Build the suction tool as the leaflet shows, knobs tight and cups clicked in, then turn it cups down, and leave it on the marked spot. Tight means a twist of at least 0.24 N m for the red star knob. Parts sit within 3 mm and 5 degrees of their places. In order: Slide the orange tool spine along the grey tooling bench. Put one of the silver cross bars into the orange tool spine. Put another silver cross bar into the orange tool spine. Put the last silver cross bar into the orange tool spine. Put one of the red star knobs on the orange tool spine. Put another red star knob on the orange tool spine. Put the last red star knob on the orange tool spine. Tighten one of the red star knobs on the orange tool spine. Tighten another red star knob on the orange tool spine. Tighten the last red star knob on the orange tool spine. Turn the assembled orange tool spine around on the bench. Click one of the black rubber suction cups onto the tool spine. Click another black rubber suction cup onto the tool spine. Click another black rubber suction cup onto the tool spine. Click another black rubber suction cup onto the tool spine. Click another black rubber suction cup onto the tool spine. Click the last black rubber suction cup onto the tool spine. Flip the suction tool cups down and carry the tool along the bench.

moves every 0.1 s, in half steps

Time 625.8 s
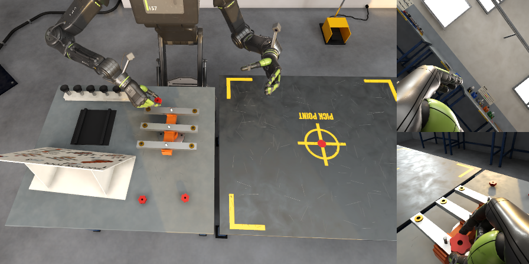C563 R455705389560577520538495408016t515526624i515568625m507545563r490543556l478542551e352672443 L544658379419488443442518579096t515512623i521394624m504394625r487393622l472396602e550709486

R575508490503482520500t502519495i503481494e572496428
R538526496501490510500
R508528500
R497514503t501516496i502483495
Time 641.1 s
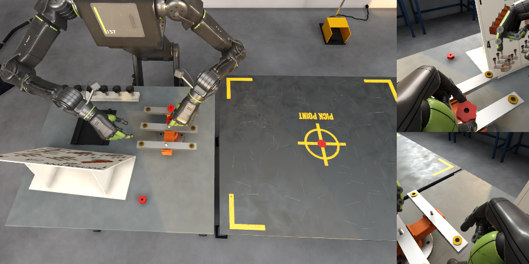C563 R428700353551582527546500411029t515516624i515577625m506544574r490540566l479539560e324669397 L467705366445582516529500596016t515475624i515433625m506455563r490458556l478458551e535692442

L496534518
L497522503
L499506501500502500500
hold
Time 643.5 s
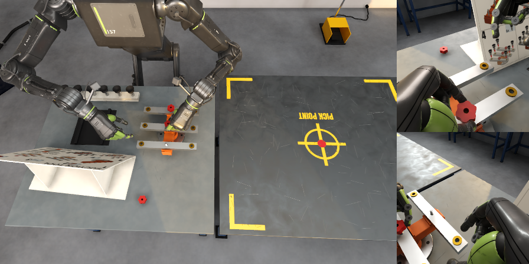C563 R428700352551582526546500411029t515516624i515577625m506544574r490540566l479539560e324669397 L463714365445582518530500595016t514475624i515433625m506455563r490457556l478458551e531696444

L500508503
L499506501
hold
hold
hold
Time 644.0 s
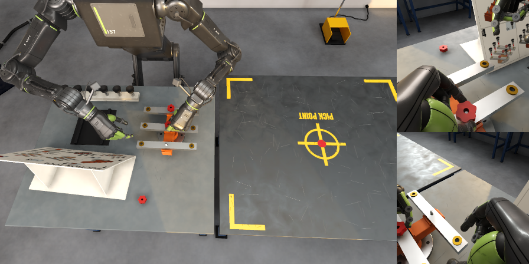C563 R428700352551582527546500411029t515516624i515577625m506544574r490540566l479539560e324669397 L463715365445582518530500595016t514475624i515433625m506455563r490457556l478458551e530697445

Lt501489498i502511498
Lt500501500i500501500
Lt500502500i500498500
Lt500504500i500496500
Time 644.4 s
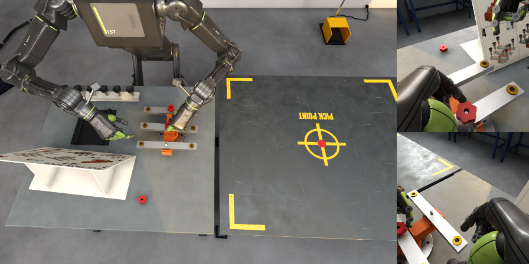C563 R428700352551582527546500411029t515516624i515577625m506544574r490540566l479539560e324669397 L463715365445582518530500595019t514477625i515431626m506455563r490457556l478458551e530697445

Lt500509500i500490500m500501503r500501502l500501501
Lt501508500m500500506r500502506l500500503
L500498503t501504500i500495500m500500506r500502506l500501504
Lm500500506r500503504l501503504
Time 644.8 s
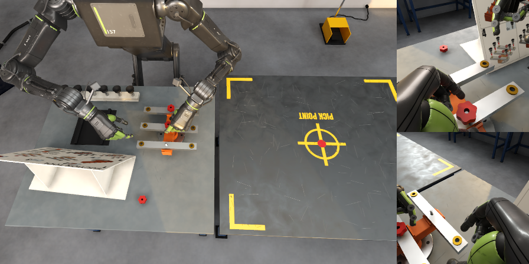C563 R428700352551582527546500411029t515516624i515577625m506544574r490540566l479539560e324669397 L463715365445582518530500595031t514484625i515422626m506456569r490459561l478459554e531697445

Lm500501505r500501504l501502505
Lm500501504r500499503
Lr500499503
Ll500500502
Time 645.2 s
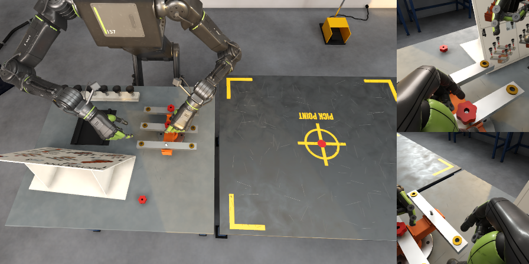C563 R428700352551582527546500411029t515516624i515577625m506544574r490540566l479539560e324669397 L463715365445582518530500595030t515484625i515422626m506457573r490460565l479461559e531697445

L499488501m500500501
L499468501r500500501
L496454487500498500500
L489454463500494500500
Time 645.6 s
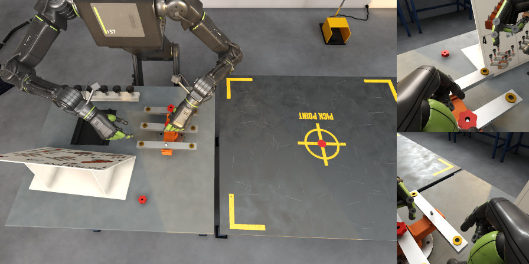C563 R428700353551582526546500411029t515516624i515577625m506544574r490540566l479539560e324669397 L463709363445582517529500596030t515484625i515422626m506457574r490460566l478461560e531696442

L481474439500490500500
L476500422500488500500
L473518414500486500500
L471522412500486500500
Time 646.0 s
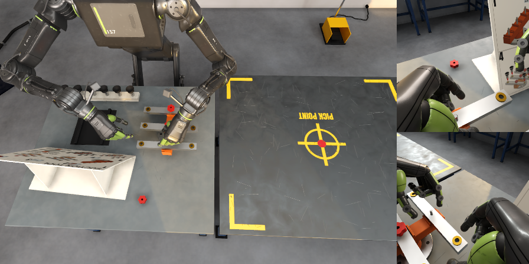C563 R428700352551582527546500411029t515516624i515577625m506544574r490540566l479539560e324669397 L457710345444582512520499598029t515484625i515422626m506457574r490460566l478461560e524698427

L471524412497486500500
L473524411497484500500
L474524412499484499500
L474524412499484499500
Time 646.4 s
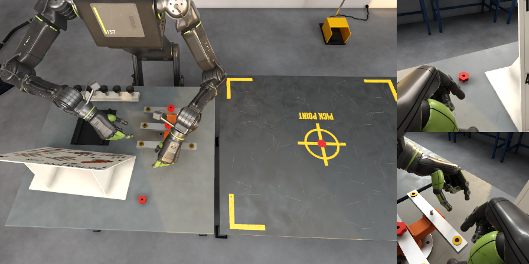C563 R428700352551582526546500411029t515516624i515577625m506544574r490540566l479539560e324669397 L451715325443582506510499600029t515484625i515422626m506457574r490460566l478461560e513699414

L473524411499484499500
L473524411500484500500
L474524412499484501500
L474526412497484500500
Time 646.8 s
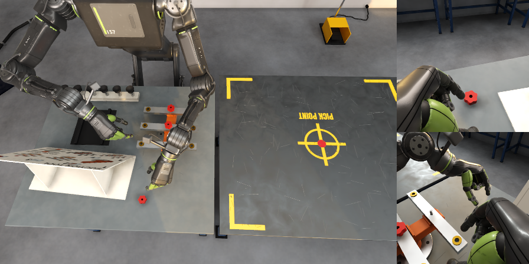C563 R428700352551582526546500411029t515516624i515577625m506544574r490540566l479539560e324669397 L446721305442581500499499600029t515484625i515422626m506457574r490460566l478461560e500697402

L474522421499486499500
L480518435499488499500
L487512459
L496504484499496499500
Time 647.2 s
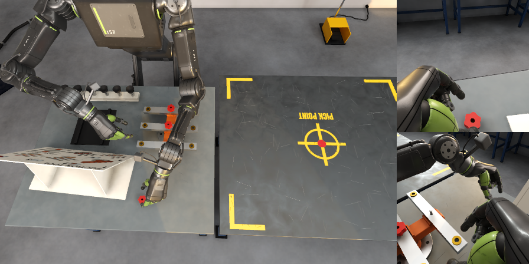C563 R428700352551582527546500411029t515516624i515577625m506544574r490540566l479539560e324669397 L441724292442582496492499600029t515484625i515422626m506457574r490460566l478461560e490691392

hold
hold
L500500503
L496510501
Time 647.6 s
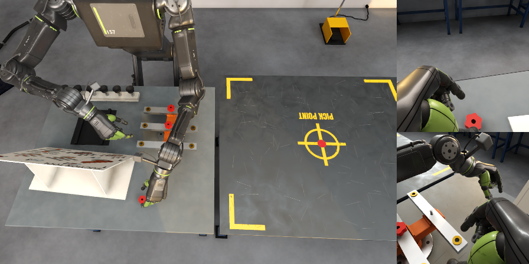C563 R428700352551582526546500411029t515516624i515577625m506544574r490540566l479539560e324669397 L442725292443582495492500600029t515484625i515422626m506457574r490460566l478461560e489691392

L487528501
L483540503
L484546504
L492544503
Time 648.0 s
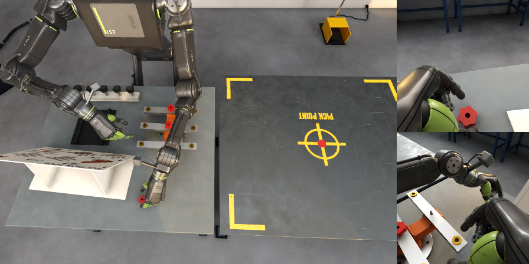C563 R428700352551582527546500411029t515516624i515577625m506544574r490540566l479539560e324669397 L438734292443582496492499600029t515484625i515422626m506457574r490460566l478461560e486692392

L496538501
L501524501
hold
L500500503
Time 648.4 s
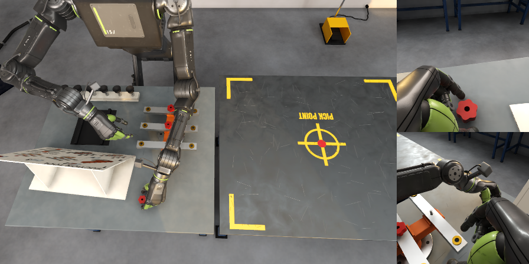C563 R428700352551582526546500411029t515516624i515577625m506544574r490540566l479539560e324669397 L438739292443582495492500600029t515484625i515422626m506457574r490460566l478461560e484692392

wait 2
Lt500495500i500507500
hold
Lt500495500i500508500
Lt500495500i500508500
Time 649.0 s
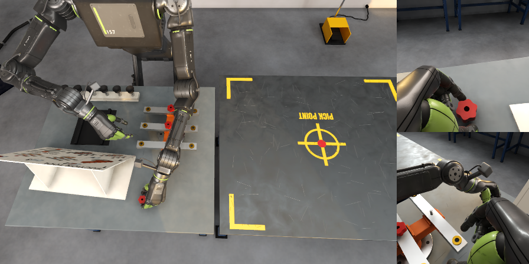C563 R428700352551582527546500411029t515516624i515577625m506544574r490540566l479539560e324669397 L438739292443582495491500600022t515479625i515429626m506457574r490460566l478461560e484692392

Lt500496500i500508500
Lt500495500i501508500
Lt501495499i501507498l500500499
Lt501487497i502514496m500500497r500500497l500500498
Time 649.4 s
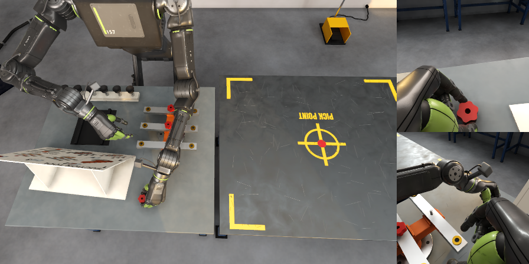C563 R428700352551582527546500411029t515516624i515577625m506544574r490540566l479539560e324669397 L438739292443582495491500600018t515478625i515434627m506457574r490460566l478461560e484692392

Lt502479494i503520492l501500497
Lt502478494i503520493m500500497r500500497
Lt502477494i504522493m500500497r500500497l501499497
Lt501480495i503519494m500500497r500500497
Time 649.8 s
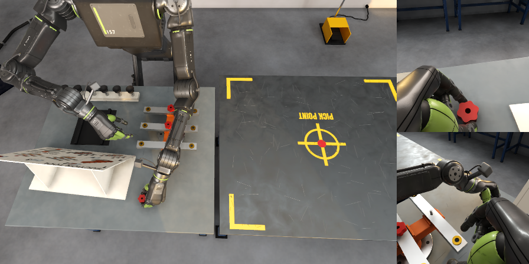C563 R428700352551582527546500411029t515516624i515577625m506544574r490540566l479539560e324669397 L438739292443582495491500600016t515477624i515435626m507457571r490460562l479461556e484692392

Lt501487497i502513497m500500497r500500497l501500498
Lt501489498i501511497m500500497r500500497l500500498
L500494503m500500497l500500498
L500490503m500500497r500499497l500500498
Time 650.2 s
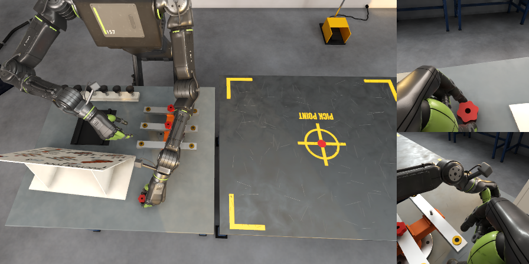C563 R428700352551582527546500411029t515516624i515577625m506544574r490540566l479539560e324669397 L438739292443582495492500600017t515477625i515434626m507456567r490460559l479460554e484692392

L501480501m500500497l500499498
L501464501
L504446510m500499498r499499499
L510432521497498500500
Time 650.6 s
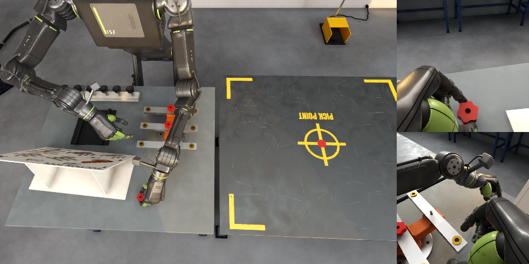C563 R428700352551582527546500411029t515516624i515577625m506544574r490540566l479539560e324669397 L439732293443582495491500600017t515477625i515434626m507456564r490459557l479459552e486692393

L520432542499496501500t502487498i502512497r499499499l500499499e547518529
L531444571500496500500t501485497i502514496r500498499e561528546
L539456589501494499500t502483496i503516495
L540462593501494501500t502481495i503518494
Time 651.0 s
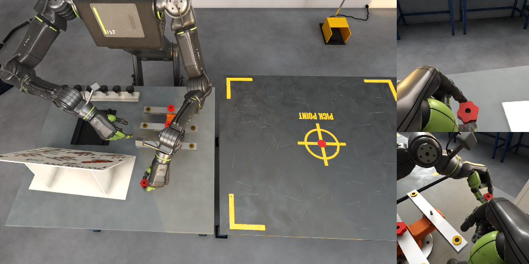C563 R428700352551582527546500411029t515516624i515577625m506544574r490540566l479539560e324669397 L445719306444582492487501599017t515477625i515435626m507455563r490457556l478458551e498699403

L541462595501494501500t502479494i503520493
L541464595501494501500t502477494i503522493
L541464595501494501500
L541464595500496500500t502478494
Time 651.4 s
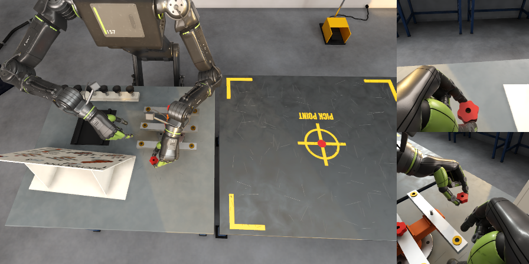C563 R428700352551582527546500411029t515516624i515577625m506544574r490540566l479539560e324669397 L454711326443582489482501598016t515476625i515435626m507455563r490457556l478458551e510703418

L540466593501496499500i504522492
L539474589503494500500
L529494568
L513522535
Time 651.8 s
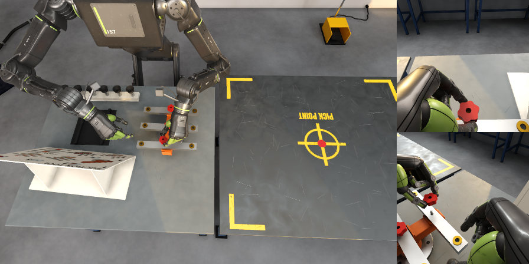C563 R428700353551582526546500411029t515516624i515577625m506544574r490540566l479539560e324669397 L462706344444582487478501597016t515476625i515435626m507455563r490457556l478458551e519703433

L503528511500500500500t502481495i503519494m500499500
L500514503t501488497i501513496
Lt501489498i501511497
hold
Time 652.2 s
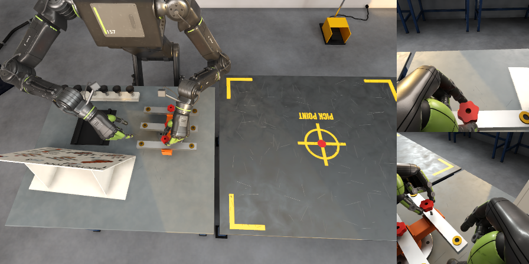C563 R428700352551582527546500411029t515516624i515577625m506544574r490540566l479539560e324669397 L462710346444582487478501597018t515477625i515435626m507455563r490457556l478458551e519704436

hold
L500500500
L499504496
L499506493
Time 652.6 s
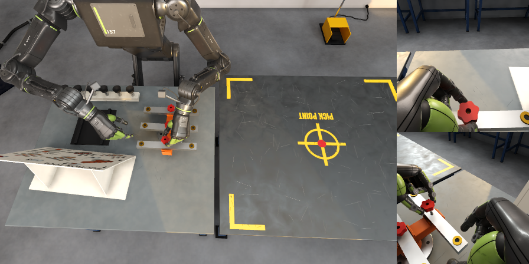C563 R428700352551582526546500411029t515516624i515577625m506544574r490540566l479539560e324669397 L462711345444582487478500597018t515478625i515435626m507455563r490457556l478458551e519704436

L500506494
L499506496
L499506499
L499506499
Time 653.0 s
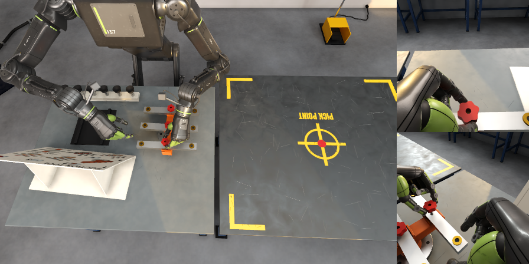C563 R428700352551582526546500411029t515516624i515577625m506544574r490540566l479539560e324669397 L462713344444582487478501597018t515478625i515435626m507455563r490457556l478458551e518704436

L499508499
L499506499
L499508501t500487497
L499498501t500484496i502513496
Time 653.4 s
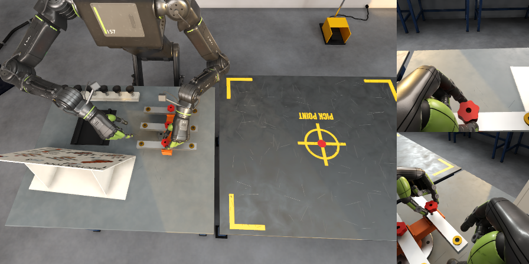C563 R428700353551582526546500411029t515516624i515577625m506544574r490540566l479539560e324669397 L462714343444582487478501597018t516477625i515435626m507455563r490457556l478458551e518705436

hold
Lt500485497i502514496
L499498501t500486497
hold
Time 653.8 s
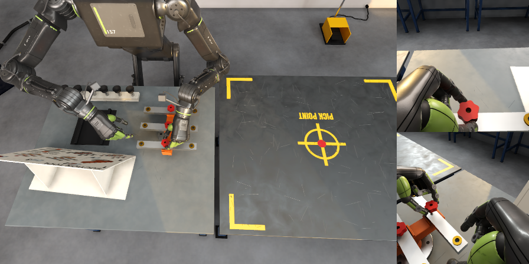C563 R428700352551582527546500411029t515516624i515577625m506544574r490540566l479539560e324669397 L462714343444582487478500597017t516477624i515435626m507455563r490457556l478458551e518705435

hold
Lt500489498i502511498
L499500504
Li502512497
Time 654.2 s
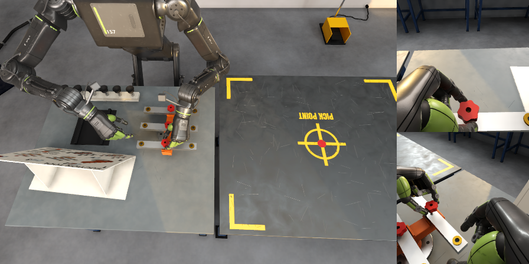C563 R428700352551582526546500411029t515516624i515577625m506544574r490540566l479539560e324669397 L462714343444582487478501597017t516476624i515434626m507455563r490457556l478458551e518705435

L500500506t500488497i502513496
L499500504t500486497i502516495
L497502503t500484496i502517495
Lt500482495i502518494
